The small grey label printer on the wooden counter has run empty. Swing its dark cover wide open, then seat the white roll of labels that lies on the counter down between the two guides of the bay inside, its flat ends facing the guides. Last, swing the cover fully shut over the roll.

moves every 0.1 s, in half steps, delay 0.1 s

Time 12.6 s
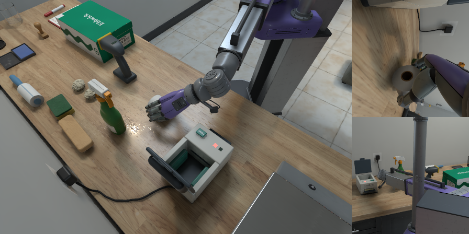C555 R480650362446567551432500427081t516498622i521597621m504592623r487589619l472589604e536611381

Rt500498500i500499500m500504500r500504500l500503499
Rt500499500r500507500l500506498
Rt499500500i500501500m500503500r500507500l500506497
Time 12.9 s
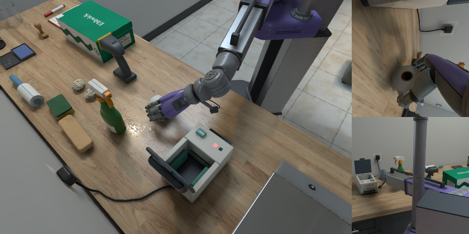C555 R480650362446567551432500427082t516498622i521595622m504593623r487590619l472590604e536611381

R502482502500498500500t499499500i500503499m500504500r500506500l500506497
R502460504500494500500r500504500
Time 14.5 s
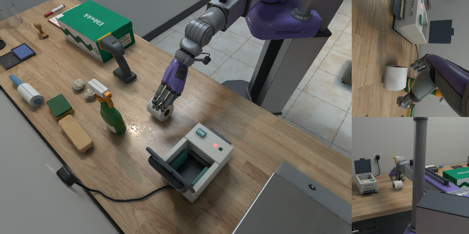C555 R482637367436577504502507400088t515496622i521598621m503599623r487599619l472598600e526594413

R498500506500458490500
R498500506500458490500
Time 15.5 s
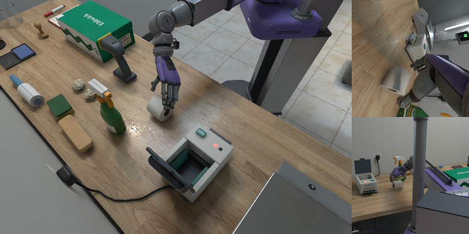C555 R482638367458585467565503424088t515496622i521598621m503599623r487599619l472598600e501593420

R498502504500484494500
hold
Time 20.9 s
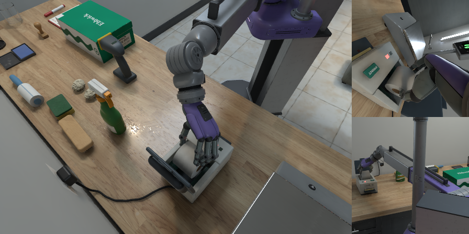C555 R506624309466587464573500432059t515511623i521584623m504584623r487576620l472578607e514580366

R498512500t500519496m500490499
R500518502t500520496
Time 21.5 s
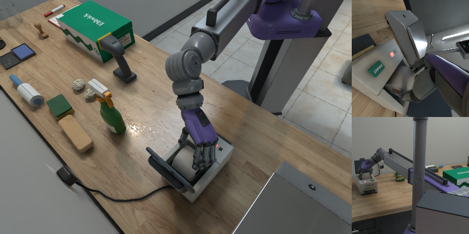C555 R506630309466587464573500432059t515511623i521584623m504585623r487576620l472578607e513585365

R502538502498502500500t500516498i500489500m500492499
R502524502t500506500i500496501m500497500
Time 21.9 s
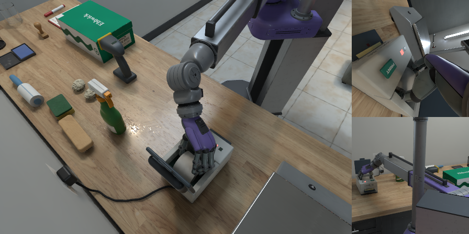C555 R506637309466587464573500432059t515511623i521585623m504585623r487576620l472578607e513592366

Rt502499500i500501500m500501500r500502500l500502500
Rm500502500
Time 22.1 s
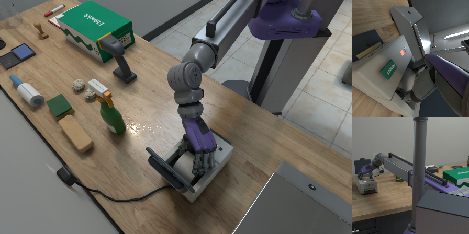C555 R506637309466587464573500431061t513510623i521586623m504585623r487576620l472578607e514592365

Rt502497500i500502500m501504500r500503500l500503499
Rt503496499m501505500
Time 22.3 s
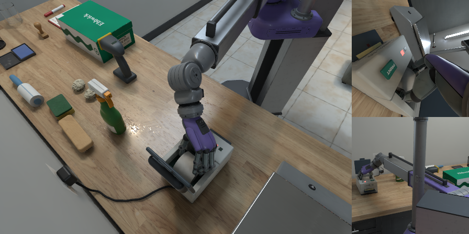C555 R506637309466587464573500431061t513510623i521587623m504585623r487578619l472580607e514592365

Rt503495499i500502500m501506500r500503500l500503499
Rt503492499m501507500r500506500l500505499
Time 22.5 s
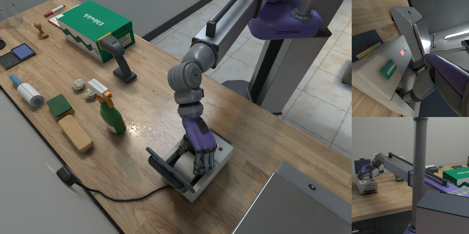C555 R506637309466587464573500431062t513510623i521588623m504586623r487579619l472581607e514592365

R498504504500498500500t504492499m501508500r500509500l500507498
Rm501509499l500506498
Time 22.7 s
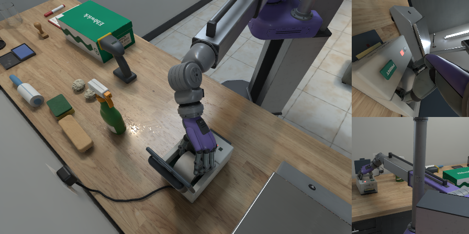C555 R506637309465587464573500431062t513510622i521589623m504586623r487581619l472583606e514592365

R498496504t504491498m501510499
R498484504t504490498m501511499
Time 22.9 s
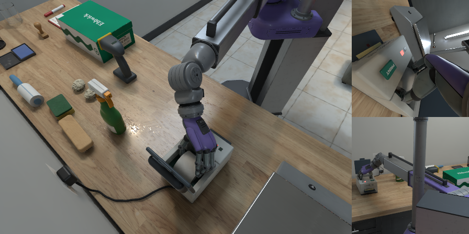C555 R506637309465587464573501431062t514511622i521589623m504586623r487588620l472588605e514592365

R498466504498500498500t504489498m501512499
R498448504496504496500t501494500i500498500m499500500r500497500l500498501
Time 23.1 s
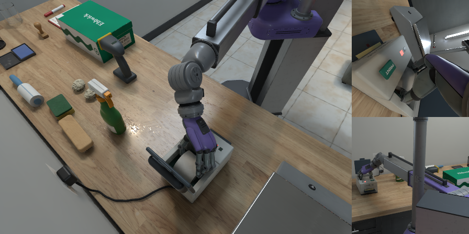C555 R506636309465587464573501431063t515510621i521589623m505587623r487589620l472589604e514591365

R498436502494510492500t499507501i499494501m499493500r500494500l500495502
R494430500493518486500t499519500i499490501m500487500r500494500
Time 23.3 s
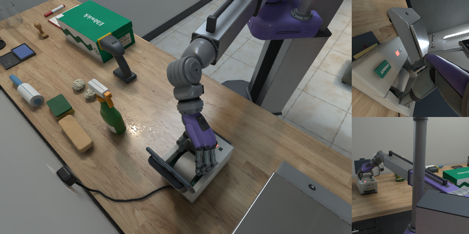C555 R506632309466587464572500431072t517504621i521589623m505594622r487588619l472589604e514587366

R494428498491526480500t500522499i500490501m500490500
R492430496489532475500t499493500i500501499m500500501
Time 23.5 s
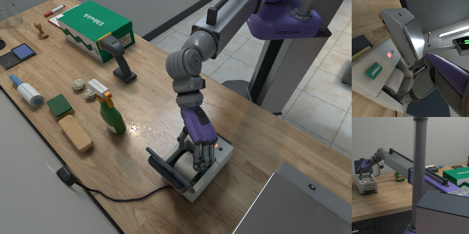C555 R505626309467587464568495427056t516513622i521583623m504584623r487584620l472585606e513583367

R494430498489534475500t499489501m500501500
R494430498489534475500t499492501i500505499
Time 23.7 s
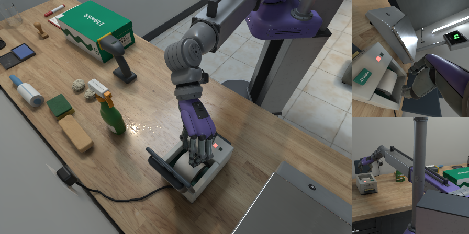C555 R505619308471589464560488421044t516521621i521579624m504581623r487583620l472584606e513578368

R494432500489534477500
R494434500487534475500i500500499
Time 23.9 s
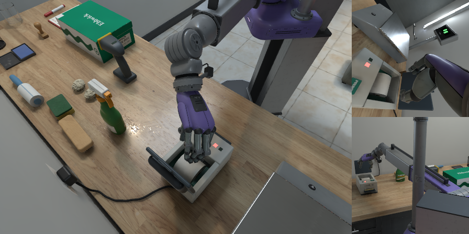C555 R504614308473589464552482416057t515511622i521583623m504583623r487583620l472584606e514574370

R490442496487534475500t500505499m500499500
R484448489487534475500t500501499i500498500m500500501
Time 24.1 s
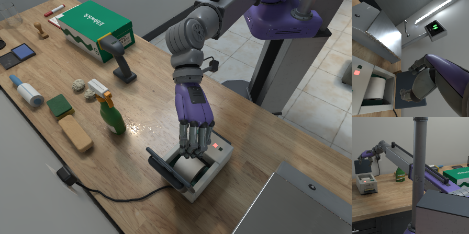C555 R504607308477590464538474411056t515513622i521584623m504582623r487583620l472584606e514571371

R477458481489534477500
R469470473489534477500t500498500
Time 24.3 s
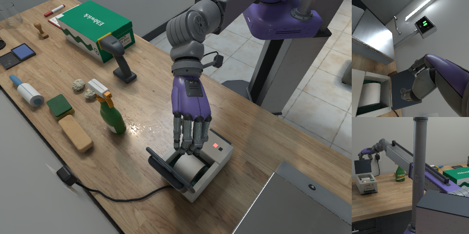C555 R503603307480591463528469409053t515515622i521583623m504582623r487583620l472584606e515568372

R462480464489534475500m500500499
R456486458487534475500m500500499
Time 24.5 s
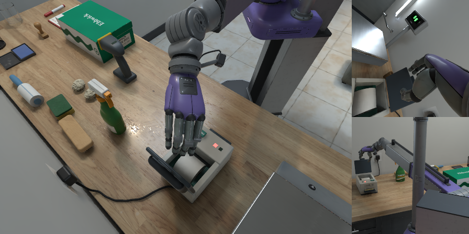C555 R500599304483591461512463408053t515514622i521582623m504582624r487583620l472584606e514566370

R456494458489532477500
R462506462489528481500
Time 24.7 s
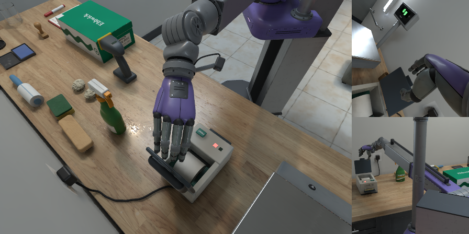C555 R495597300487591460498459409054t515513622i521582623m504582623r487583620l472584606e512566367

R475524477493520488500
R488544491494512492500
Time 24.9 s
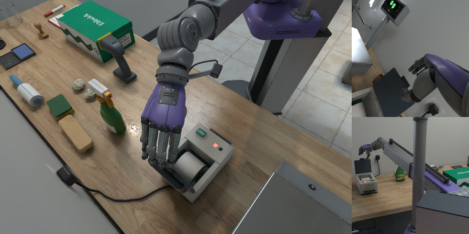C555 R492598296489590458487457411054t515513622i521582623m504582623r487583620l472584606e510568364

R500552502
R506550506
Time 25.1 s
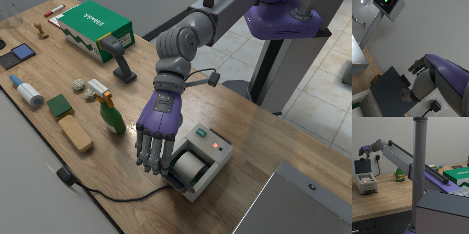C555 R490600294490590457482456412054t515513622i521582623m504582623r487583620l472584606e510571363

R506530506
R504514506
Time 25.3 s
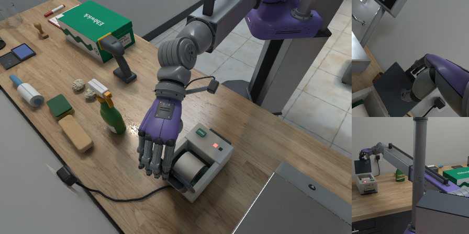C555 R490607294490589456480455413054t515513622i521582623m504582623r487583620l472584606e510576363

hold
R500498502
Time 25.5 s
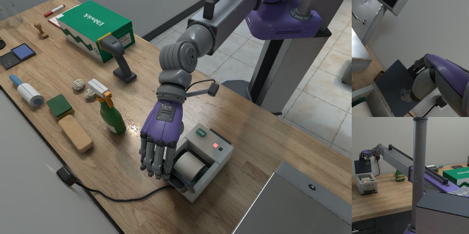C555 R491609295490589456480455413054t515513622i521582623m504582623r487583620l472584606e511578363

hold
R502496504
R513496515494502502500
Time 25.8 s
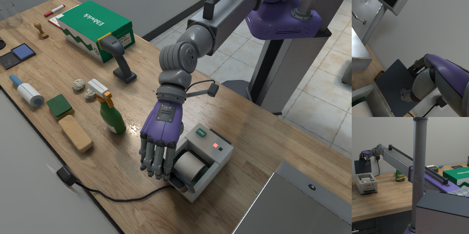C555 R490609295490590456480455413054t515513622i521582623m504582623r487583620l472584606e510578363

R525494527488502503500
R540496542482500505500
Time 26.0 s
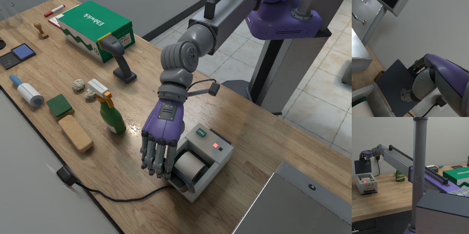C555 R492609296489589455480453414054t515513622i521582623m504582623r487583620l472584606e511578364

R548500550478500505500
R554508548478500505500
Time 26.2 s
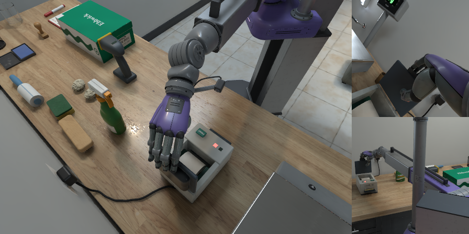C555 R494608298488586451481450416054t515513622i521582623m504582623r487583620l472584606e515581369

R552512542478500505500
R543516532482500503500
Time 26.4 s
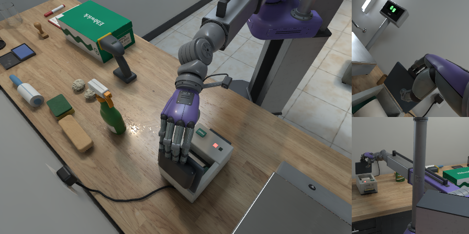C555 R501609304486581443482442421054t515513622i521582623m504582623r487583620l472584606e520585376

R535514526486500501500
R529516521490500502500
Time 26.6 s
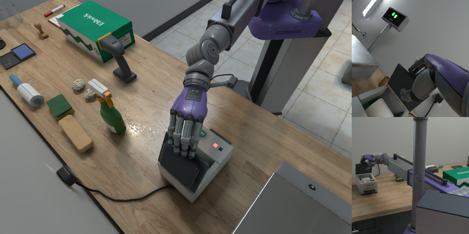C555 R504610307485577438482437425054t515513622i521582623m504582623r487583620l472584606e525589381

R529520519
R533532520496500502500
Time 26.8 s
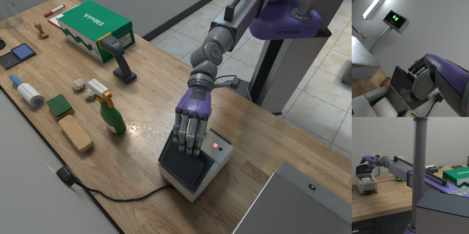C555 R506612308485576436483435426054t515513622i521582623m504582623r487583620l472584606e528592383

R533544518
R527552513
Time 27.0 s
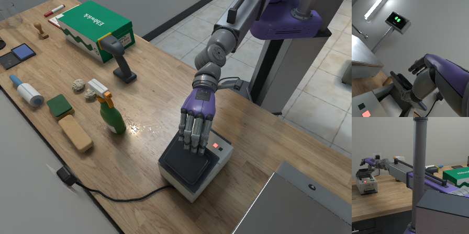C555 R510616310484575435483433427054t515513622i521582623m504582623r487583620l472584606e531595385

R516552509
R510542508
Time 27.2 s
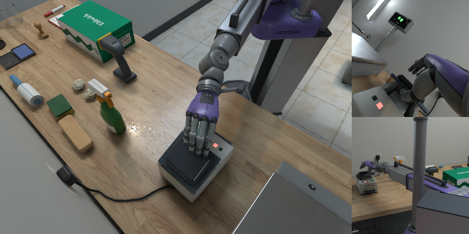C555 R513621311484574435483433428054t515513622i521582623m504582623r487583620l472584606e533599387

R508526508
R511512513
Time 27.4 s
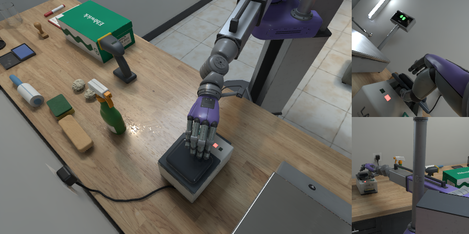C555 R513625311484574435483433428054t515513622i521582623m504582623r487583620l472584606e534603387

R513502517
R515498519
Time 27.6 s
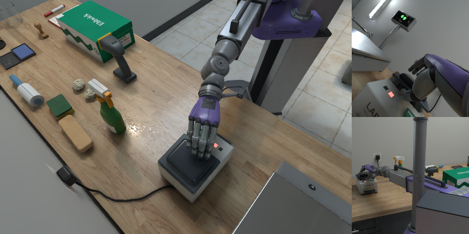C555 R514626312484574435483433427054t515513622i521582623m504582623r487583620l472584606e535605388

R511498515
R508498508
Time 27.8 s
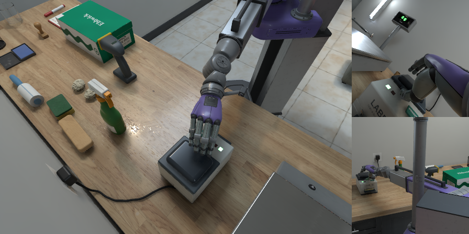C555 R516626314484574435483433427054t515513622i521582623m504582623r487583620l472584606e536605390

hold
hold
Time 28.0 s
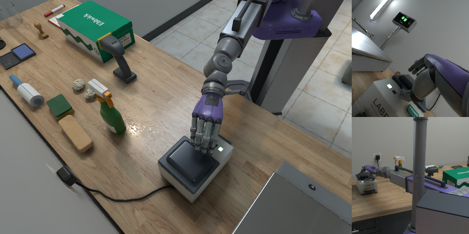C555 R516626314484575435483433427054t515513622i521582623m504582623r487583620l472584606e537605390

hold
R508482510
R515462519t500498500i500502500m500502500r500502500l500501500
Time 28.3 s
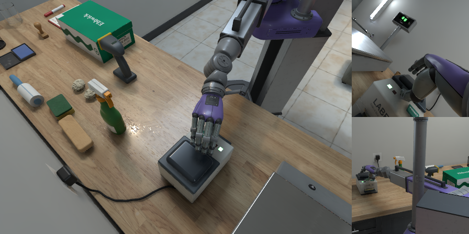C555 R516626314484575435483433427054t515513622i521582623m504582623r487583620l472584606e537605390

R523432527t500494500i500506500m500505500r500506500l500505499
R525410529t500491500i500509499m500509500r500509500l500507498
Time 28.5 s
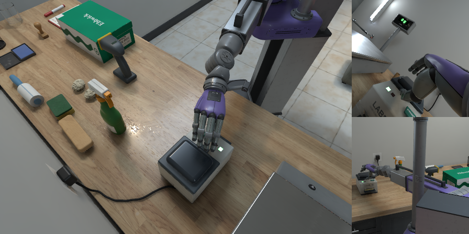C555 R518622316484575435483433427056t515512622i521583623m504583623r487584620l472585606e538602392

R523392527t500490500i500510499m500510500r500510500l500508497
R519390523t500490500i500510498m500511500r500511500l500508497
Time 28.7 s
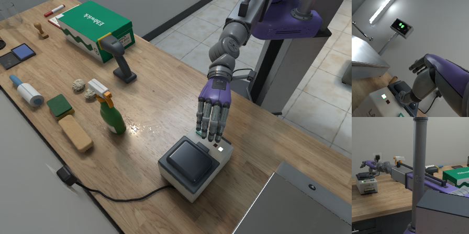C555 R521613319484575435483433427069t515506622i521589622m504589623r487590620l472590604e541596394

R513408517t500489500i500510498m500511500r500511500l500508497
R509432512t500489500i500509497m500511500r500511500l500507496
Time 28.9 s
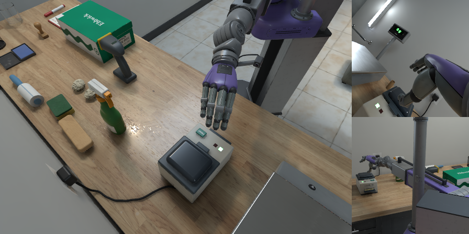C555 R522602321484575435483433427082t515499622i521596621m504596623r487597620l472595602e542587397

R506462506r500506500l500506497
Rr500503500
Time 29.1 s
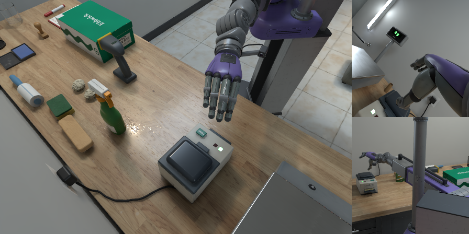C555 R523597322484575435483434427093t515492622i521602620m504603623r487604620l472599600e543581398

hold
R500498504
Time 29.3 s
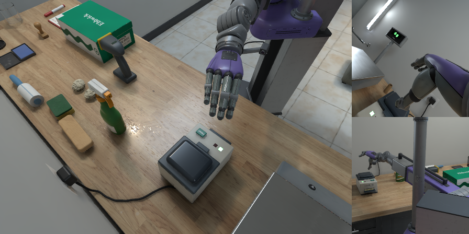C555 R523596322484575435483433427093t515490622i521603619m504605623r487606620l472601598e544579398

hold
hold
hold
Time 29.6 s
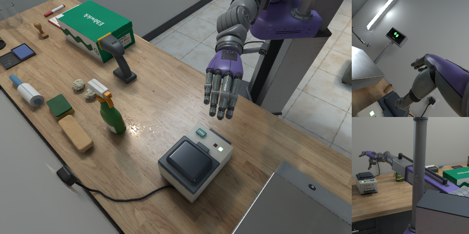C555 R523596322484575435483433427093t515490622i521603619m504605623r487606620l472602598e544580398

hold
hold
